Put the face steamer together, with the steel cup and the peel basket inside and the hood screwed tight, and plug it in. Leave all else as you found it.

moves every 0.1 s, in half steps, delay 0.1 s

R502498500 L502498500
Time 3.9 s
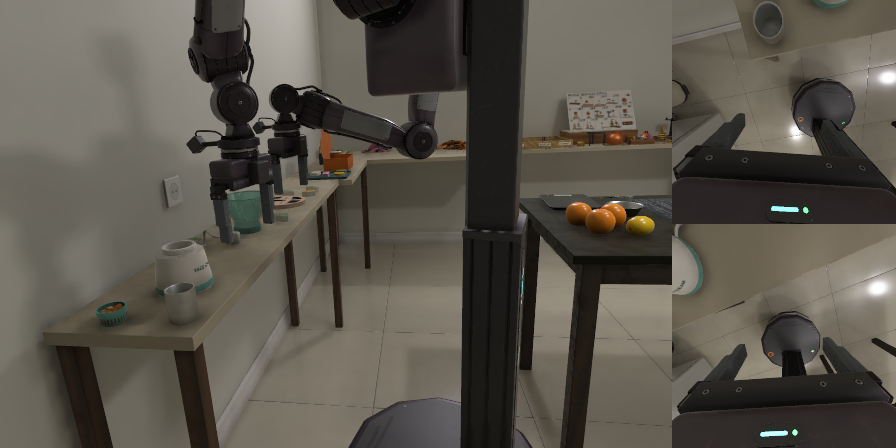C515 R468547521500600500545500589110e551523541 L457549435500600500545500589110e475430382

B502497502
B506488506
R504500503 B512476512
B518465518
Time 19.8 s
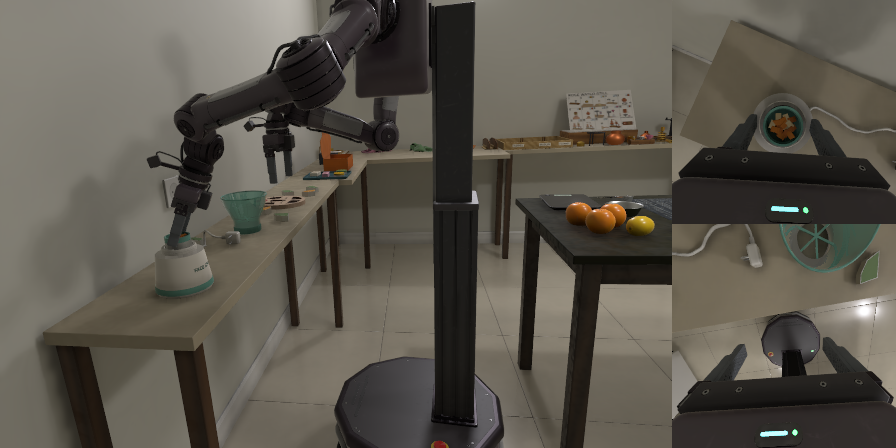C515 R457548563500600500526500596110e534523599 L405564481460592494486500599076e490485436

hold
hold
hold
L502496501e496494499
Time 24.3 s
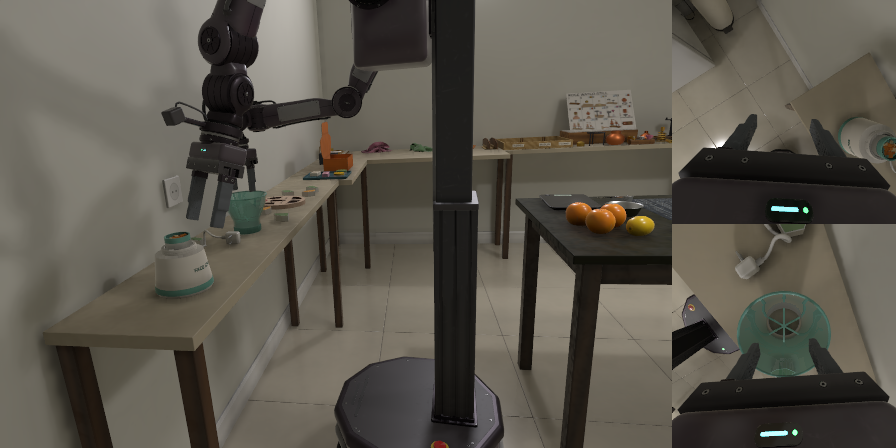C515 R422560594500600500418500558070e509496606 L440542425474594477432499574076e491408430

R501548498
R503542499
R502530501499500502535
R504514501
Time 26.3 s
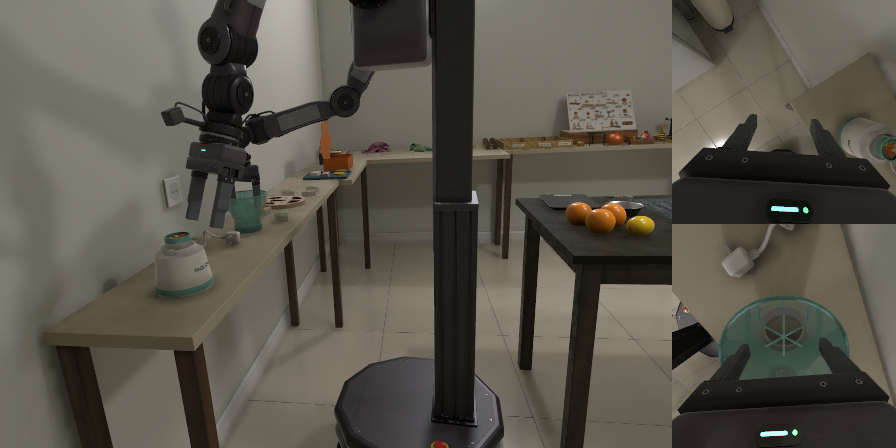C515 R422572594500600500418500558099e507495608 L440542425474594477432499574076e491408430

Re505504483
Re505504483
Re502504484
R502496501e500502483
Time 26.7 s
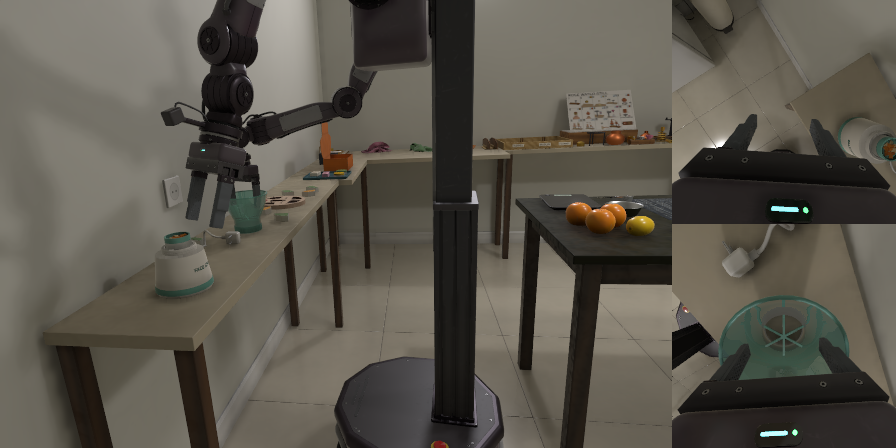C515 R422572594500600500418500558100e509496606 L440542425474594477432499574076e491408430

R501484503e501500487
R504466501e502502494
R504440501500500500500
R504418501
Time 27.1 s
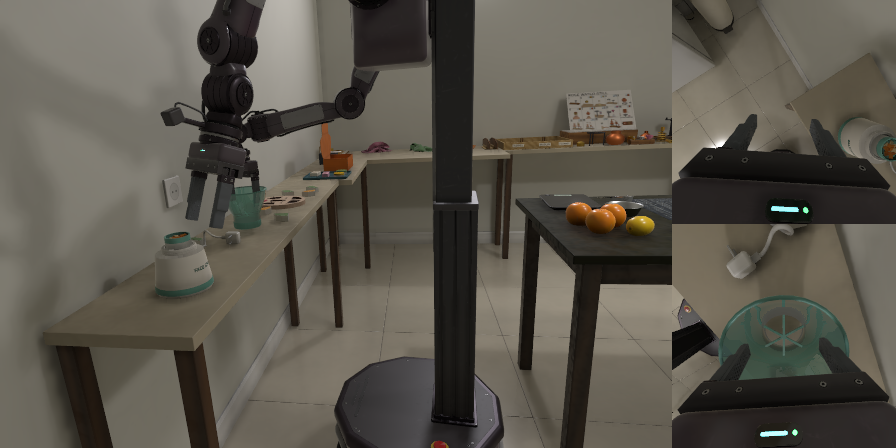C515 R422567594500600500418500558100e511497603 L440542425474594477432499574076e491408430

R502404501
R502400501
R502402501
R503410503
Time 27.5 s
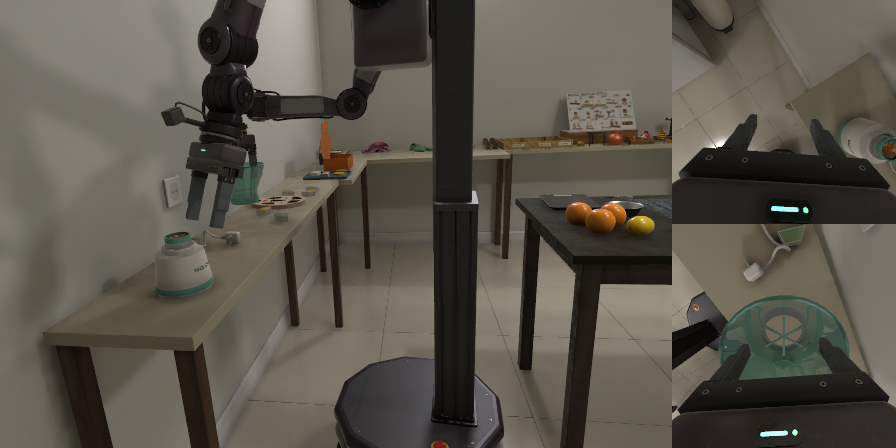C515 R422546594500600500418500558100e512498602 L440542425474594477432499574076e491408430

R501432503e487494501
R502458501
R504482501
hold
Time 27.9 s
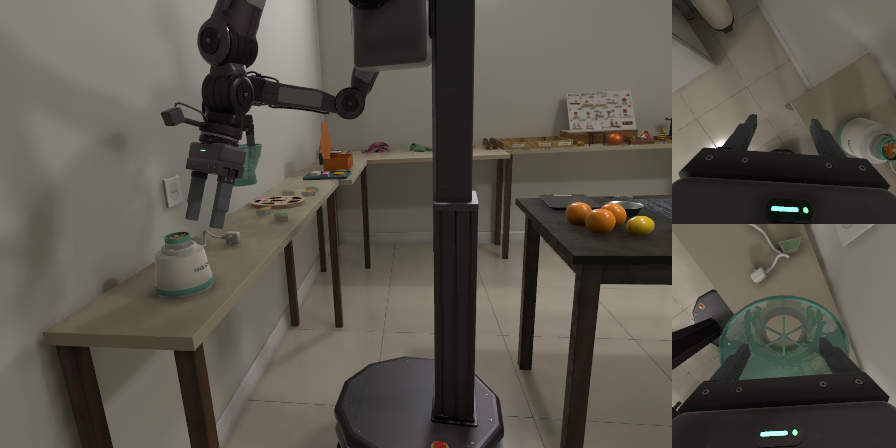C515 R421533594500600500418500558100e510497601 L440542425474594477432499574076e491408430

R504498501
hold
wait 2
Re494496509
hold
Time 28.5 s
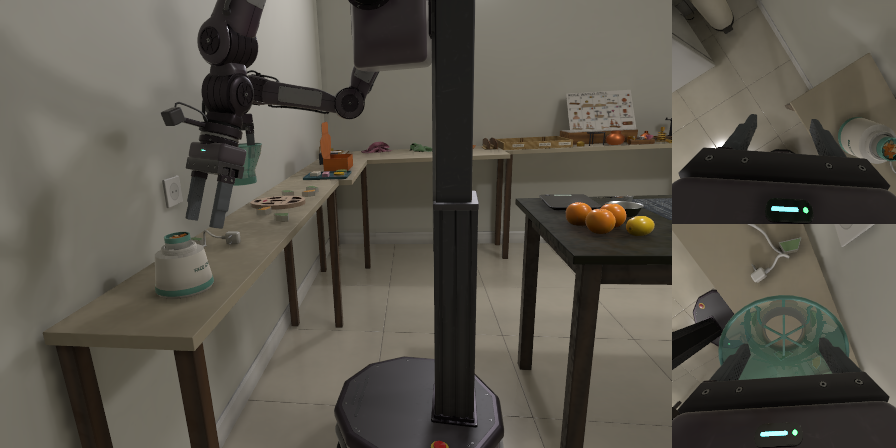C515 R421533594500600500418500558100e510497601 L440542425474594477432499574076e491408430

Re491494512
hold
hold
hold
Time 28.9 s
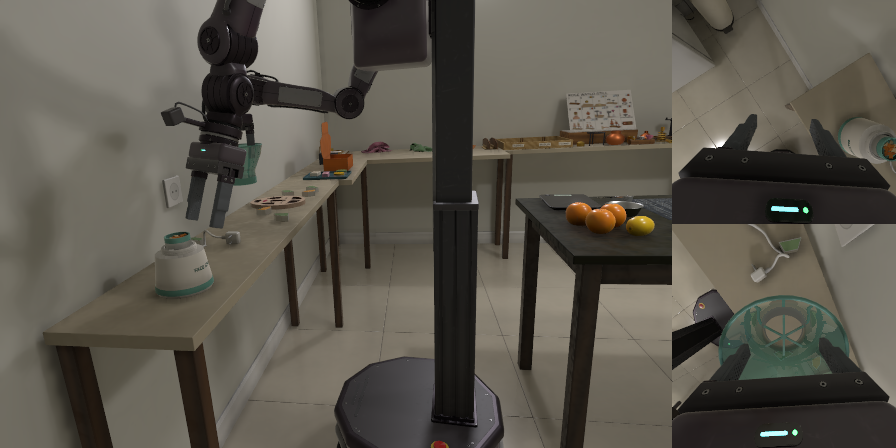C515 R421533594500600500418500558100e510497604 L440542425474594477432499574076e491408430

hold
B500500502
B500500505
B500500508
B500500510
B500500511
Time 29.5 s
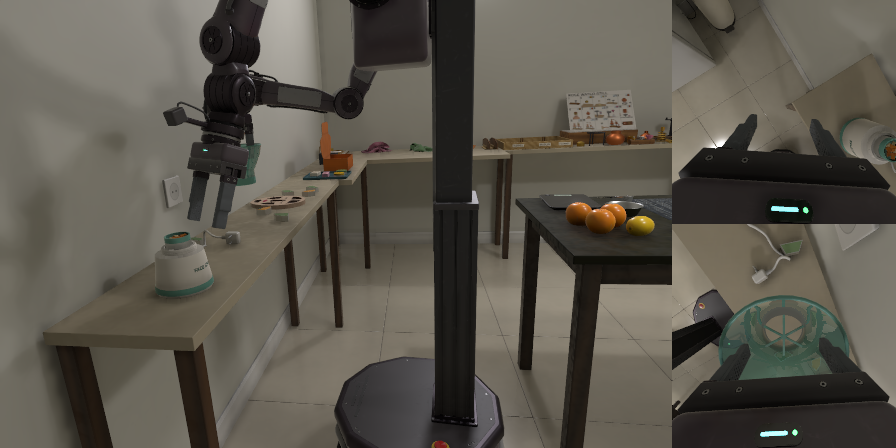C515 R421533592500600500418500557100e509497603 L441542424475594477431499573076e492408429

B500500513
B500500515
B500500516
B500500516
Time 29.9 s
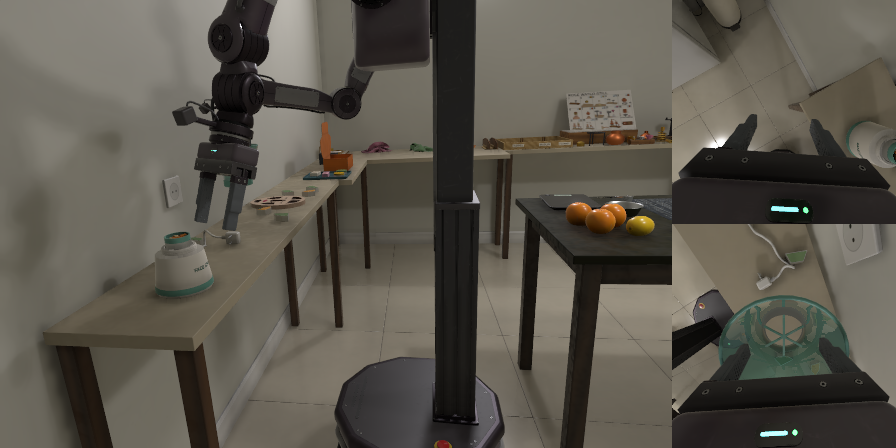C515 R419533587500600500415500553100e507497601 L446542419476594476428499570076e497408427

B500500516
B500500516
B500500515
B501500514
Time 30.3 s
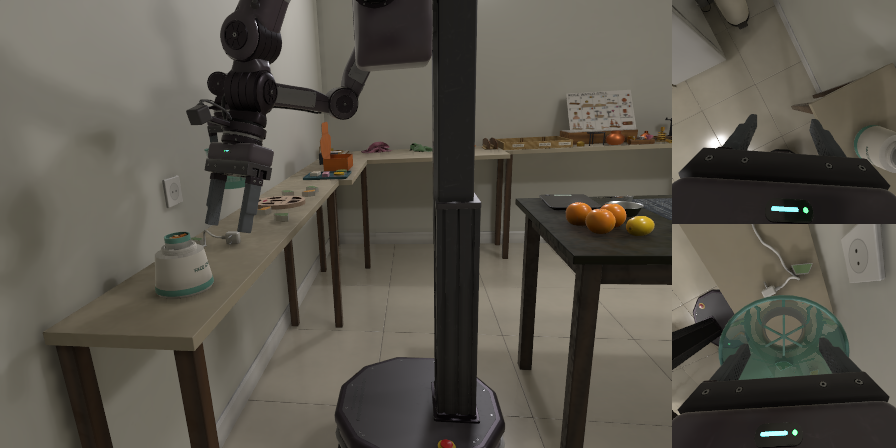C515 R417533581500600500413500549100e504497599 L453542414477594475425499566076e503408424

B501500513
B500500512
B500500509
B500500506
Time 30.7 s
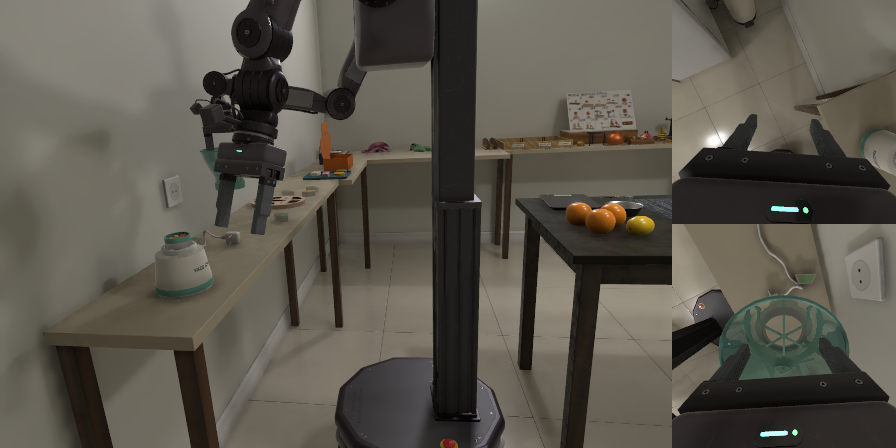C515 R416533575500600500411500545100e502497597 L458542411478594474422499563076e508408423

B500500504
hold
B500500502
B500500503
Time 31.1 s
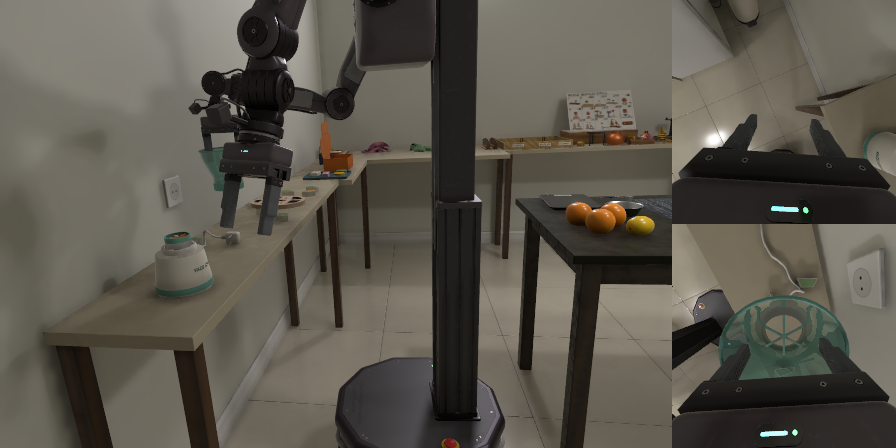C515 R415533573500600500410500544100e501497597 L460542409478594473421499562076e510408422

B500500506
B500500508
B500500510
B500500512
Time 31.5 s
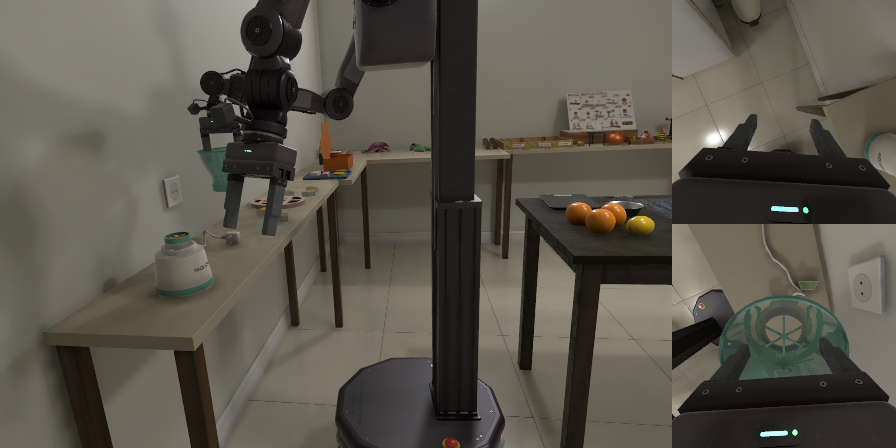C515 R415533571500600500410500543100e500497596 L462542408479594473420499561076e512408422

B500500513
B500500514
B500500516
B500500517
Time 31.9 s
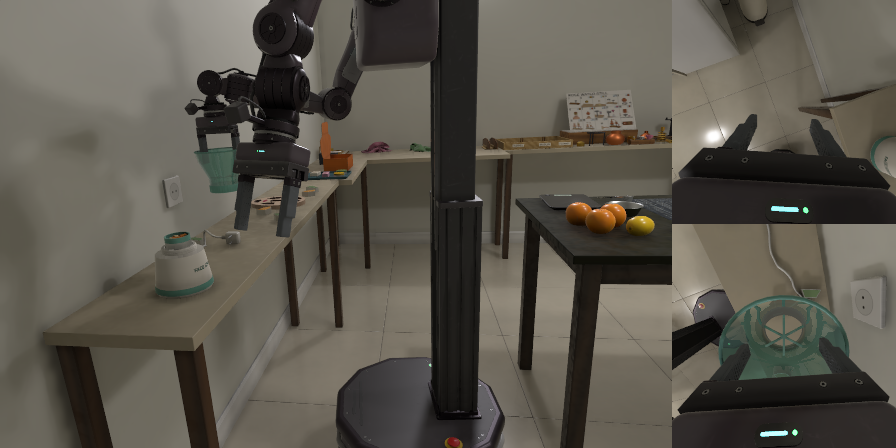C515 R414533566500600500408500539100e498497594 L468542405480594472418499557076e517408420

B500500517
B500500516
B500500516
B500500515
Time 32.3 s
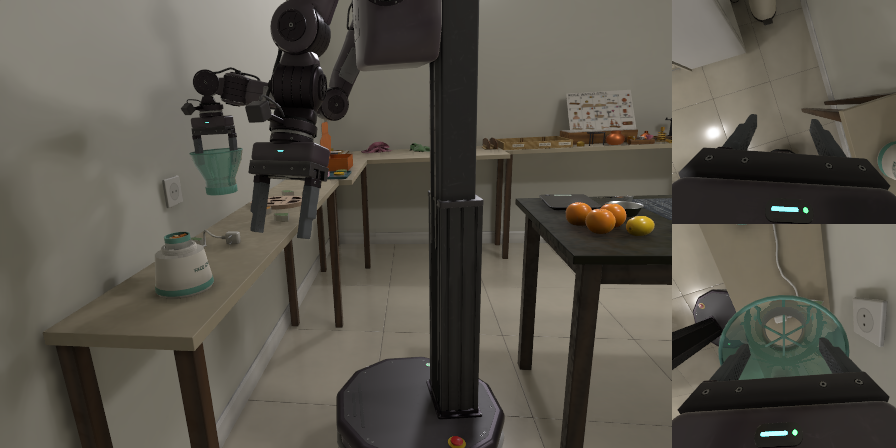C515 R413533559500600500406500534100e496497591 L475542401481594471415499553076e523408419

B500500514
B500500513
B500500512
B501500510
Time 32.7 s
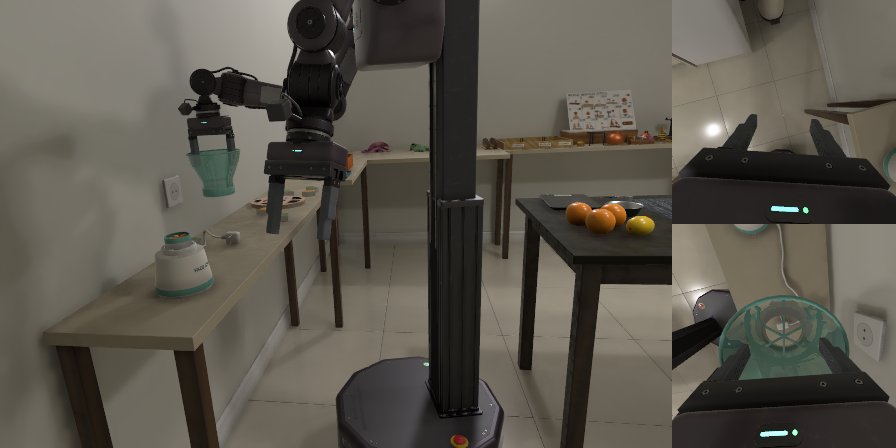C515 R413533553500600500405500530100e494497589 L482542398483594470413499549076e529408418

B501500507
B500500505
hold
B500500501
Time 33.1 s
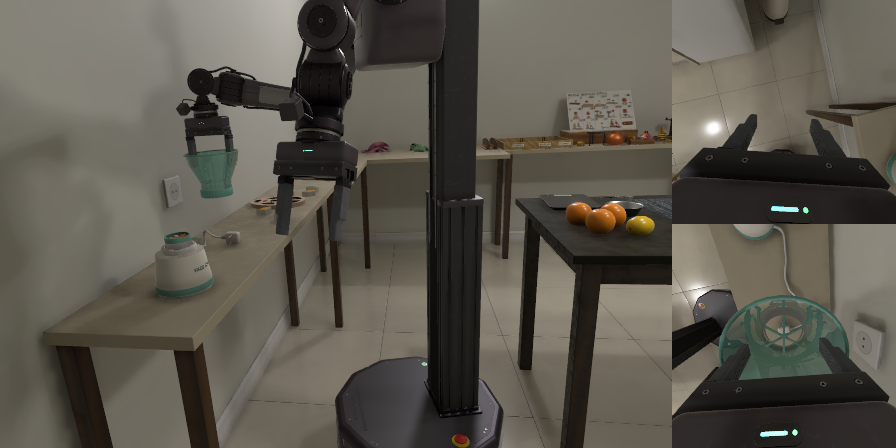C515 R412533549500600500404500528100e493497587 L485542396483594470412499547076e532408417

B500500502
B500500505
B500500507
B500500510
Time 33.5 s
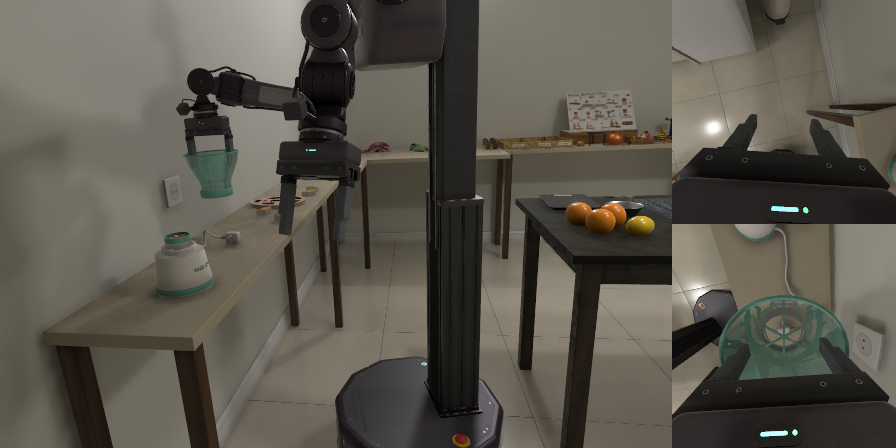C515 R412533548500600500404500527100e492497587 L486542396484594470411499546076e533408417

B500500512
B500500513
B500500514
B500500516
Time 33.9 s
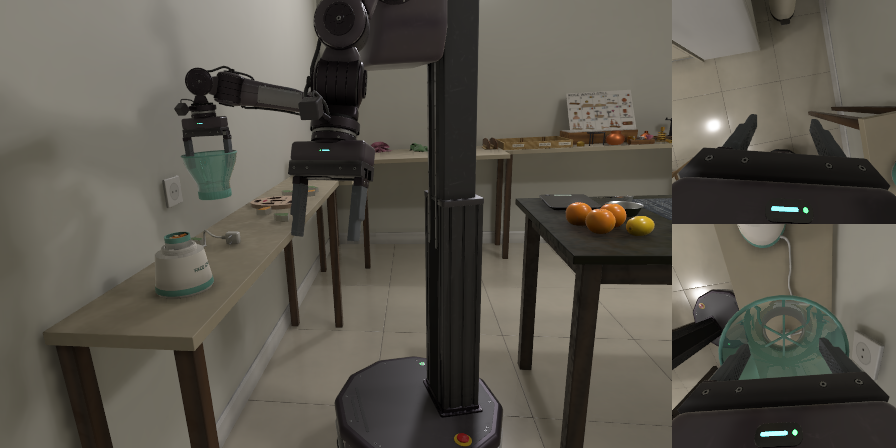C515 R412533544500600500403500523100e491497585 L492542393485594469410499543076e537408417

B500499517
B500499516
B500500516
B500501515
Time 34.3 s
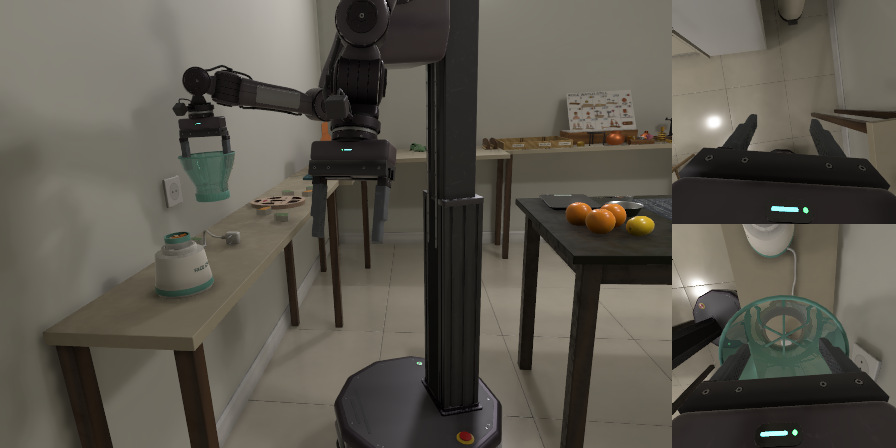C515 R413533537500600500402500519100e489497582 L499542391486594469408499539076e544408416

L501498501 B500500514
B500500513
B500500512
B500500509
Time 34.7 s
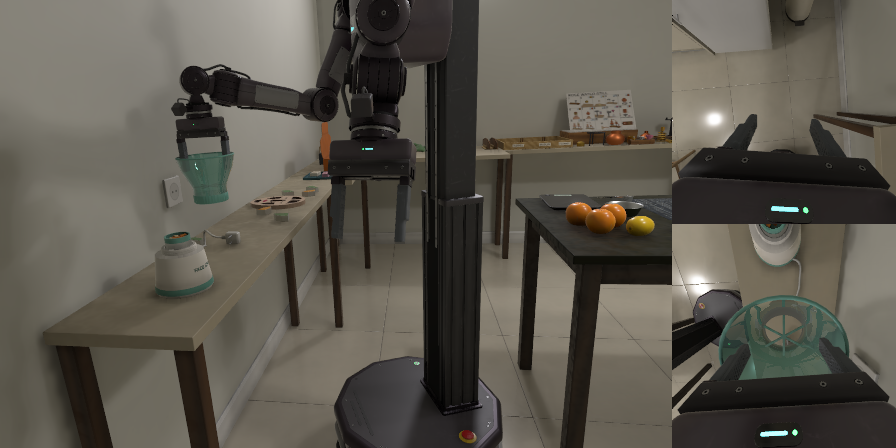C515 R413533531500600500401500514100e487497579 L506542389488594468406499535076e550408416

B500500506
B500500504
hold
B501500502
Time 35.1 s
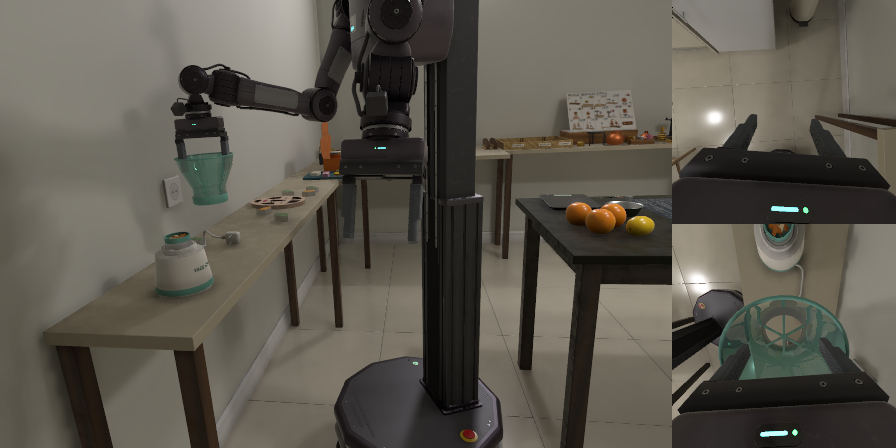C515 R414533528500600500401500512100e487497578 L510542388488594468405499533076e552408416

B501500503
B500500506
B500500508
B500500511
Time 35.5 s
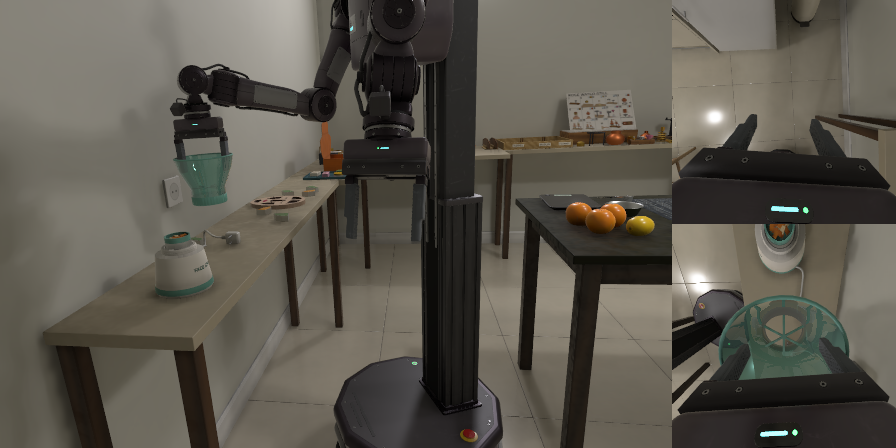C515 R413533526500600500401500511100e486497577 L511542387489594468405499532076e554408416

B500500513
B500500514
B500500515
B500500516
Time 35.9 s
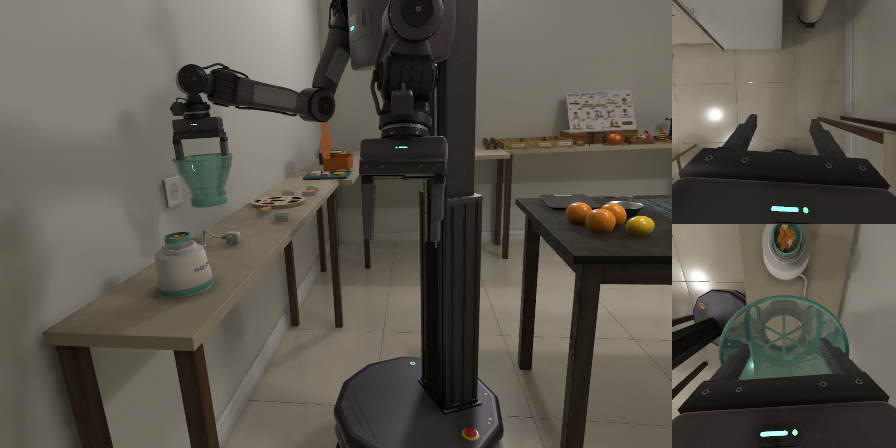C515 R414533521500600500400500507100e485497575 L517542386490594467404499528076e558408417

B500500516
B500500516
B500500516
B500500516
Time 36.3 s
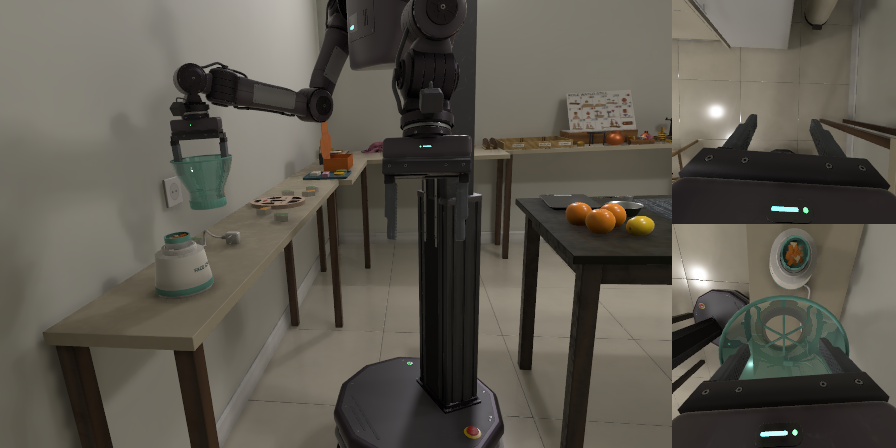C515 R416533515500600500400500502100e484497572 L525542385491594467403499523076e565408417

B500500514
B500500512
B500500510
B500500509
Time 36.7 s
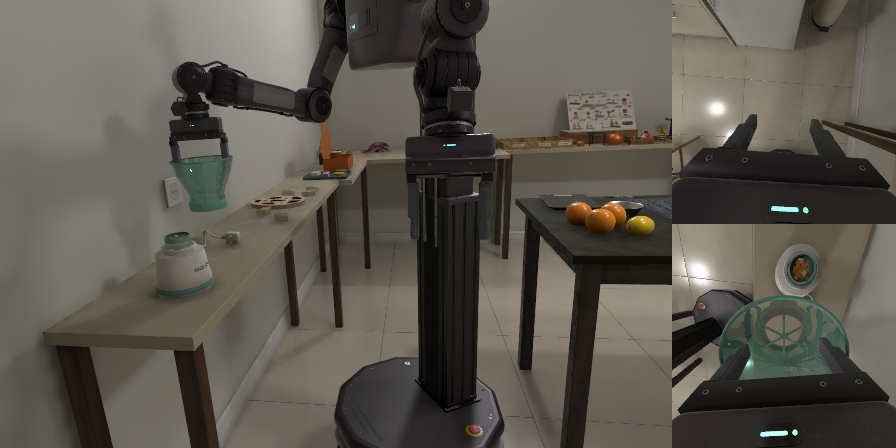C515 R417533509500600500400500498100e483497569 L532542384493594466402499519076e571408418

B500500507
hold
B500500501
B500500502
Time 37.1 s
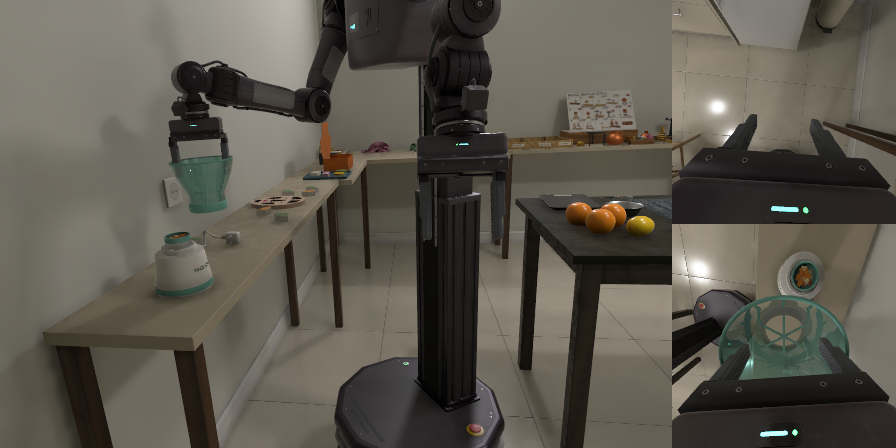C515 R418533506500600500400500496100e482497568 L536542384494594466401499517076e573408419

B500500504
B500500506
B500500509
B500500511
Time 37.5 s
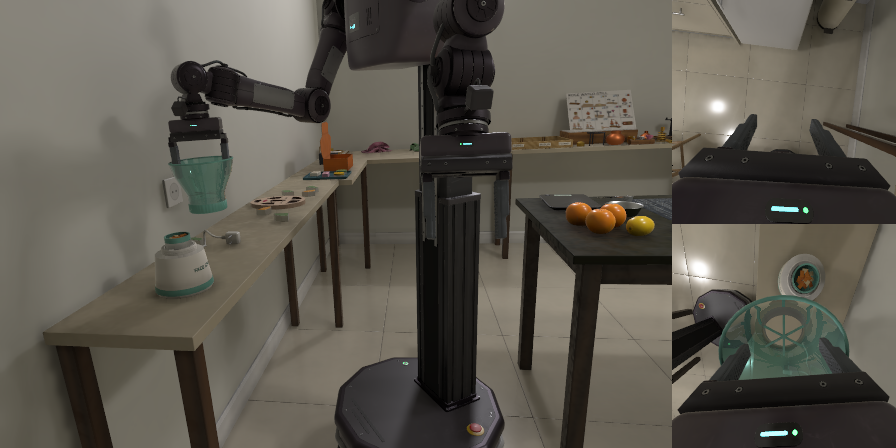C515 R418533505500600500400500495100e482497567 L537542384494594466401499516076e575408419

B500500513
B500500514
B501500515
B501500516
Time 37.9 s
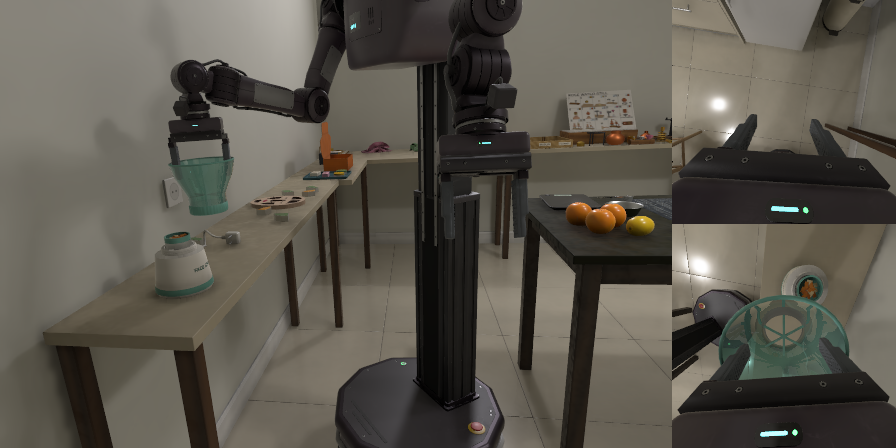C515 R420533500500600500400500491100e481497564 L544542383495594466401499512076e580408420

B500500517
B500500516
B500500515
B500500515
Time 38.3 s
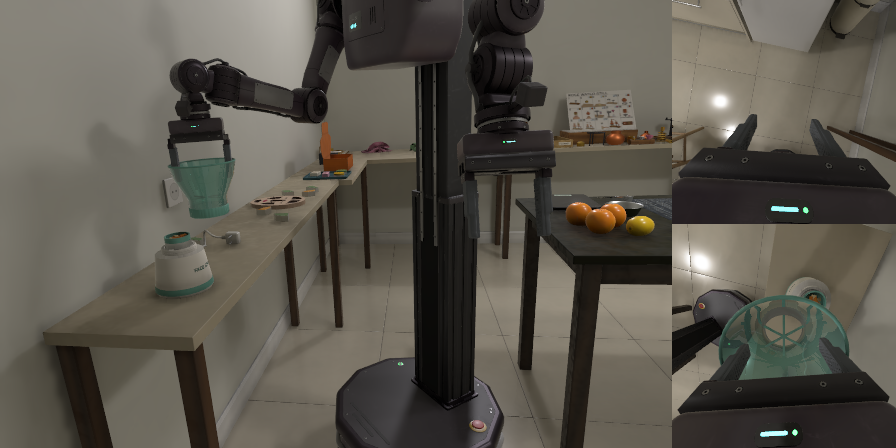C515 R422533493500600500401500486100e480497561 L552542383497594466400499507076e586408422

B500500514
B500500512
B500500510
B500500508
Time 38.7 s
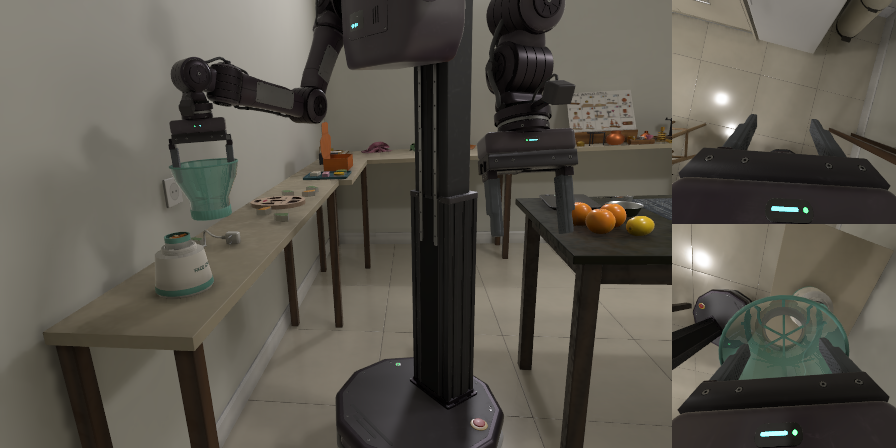C515 R425533488500600500402500482100e480497558 L559542383498594466400499503076e591408423

B500499506
hold
B500500501
B500501502
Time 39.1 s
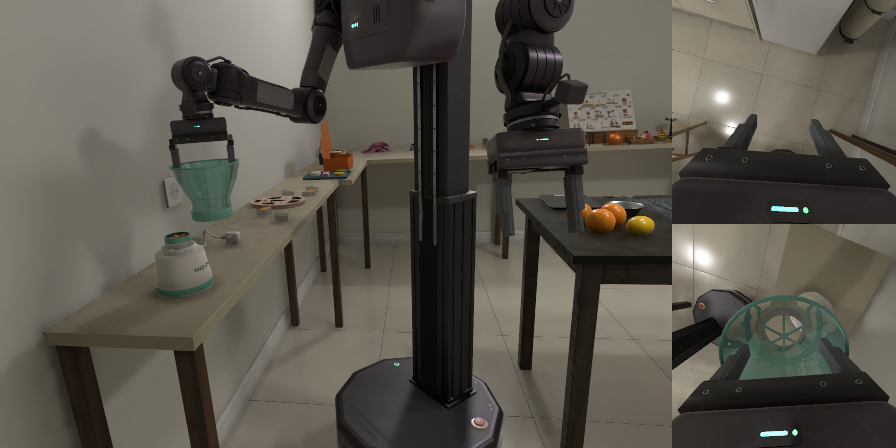C515 R426533486500600500402500480100e479497557 L562542384499594466400499501076e593408424

B500500505
R503498501 B500500509
B500500511
B500500513
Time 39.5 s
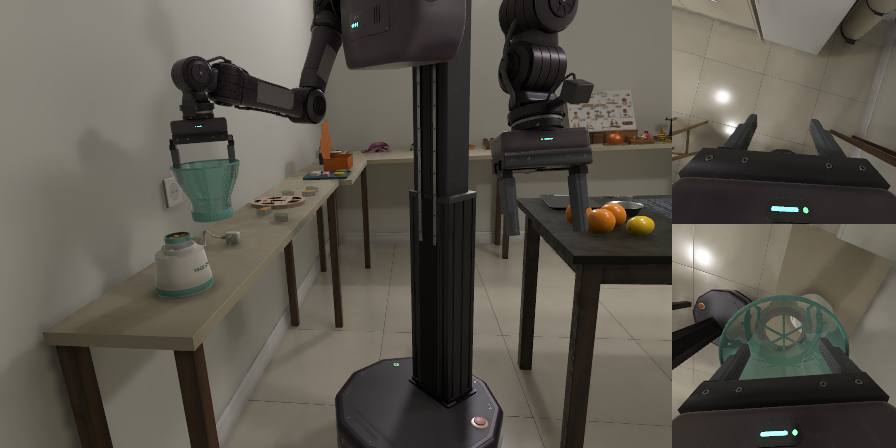C515 R427533484500600500402500478100e479497556 L564542384500594466400499499076e595408425

B500500515
B500500516
B500500516
B500500516
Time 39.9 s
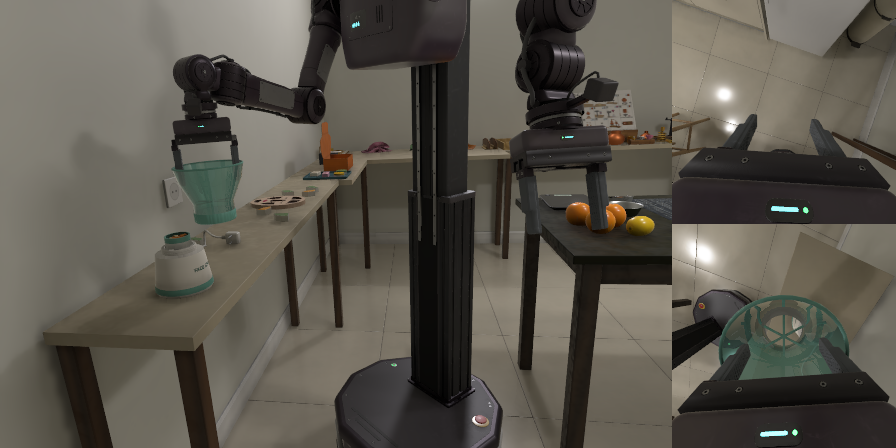C515 R430533479500600500403500474100e479497553 L571542385501594466400499495076e600408427

B500500515
B500500513
B500500512
B500500510
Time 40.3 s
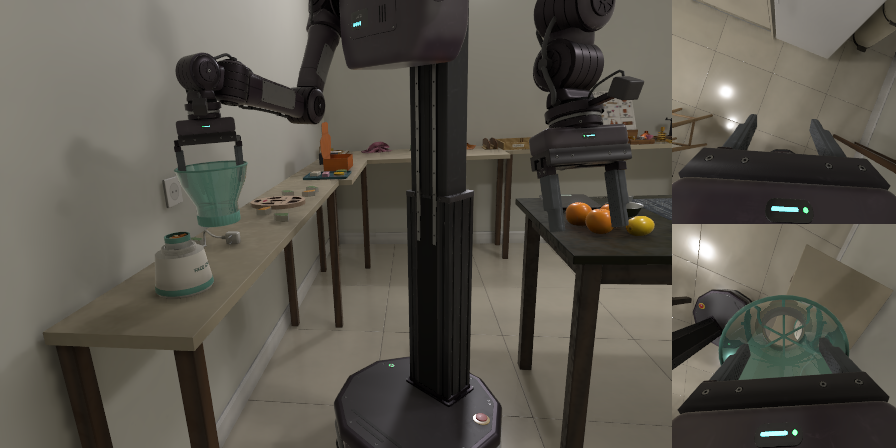C515 R433533473500600500405500470100e479497549 L579542386503594466400499490076e606408430

B501500507
B501500504
hold
hold
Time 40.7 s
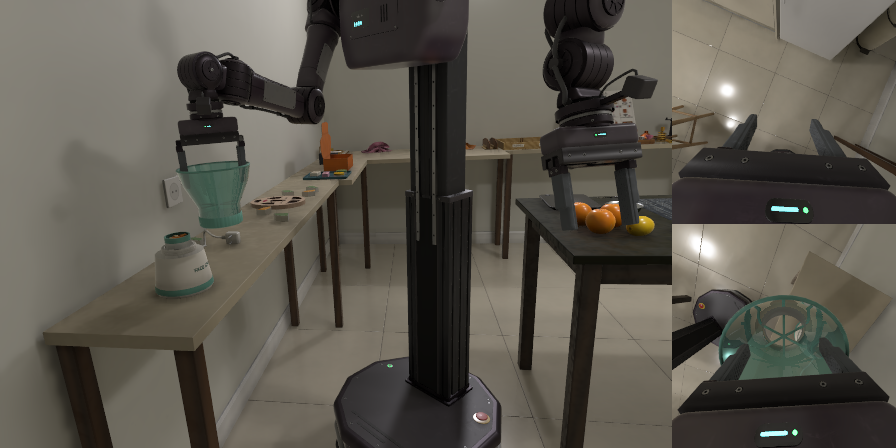C515 R435533470500600500405500467100e478497548 L582542387504594466401499488076e608408431

hold
hold
hold
hold
R495500505500490500500
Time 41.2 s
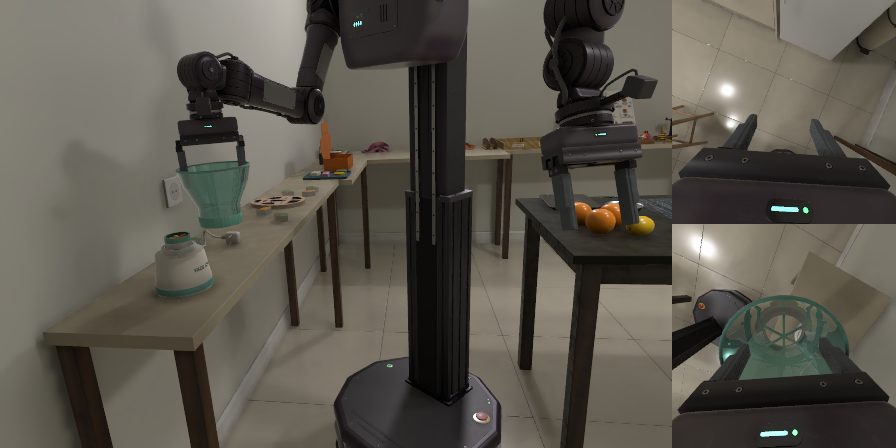C515 R435533470500600500405500467100e478497548 L582542387504594466401499488076e608408431

R487502507500478500500
R476504512500460500500
R467504517498446500500
R464506519498438500500
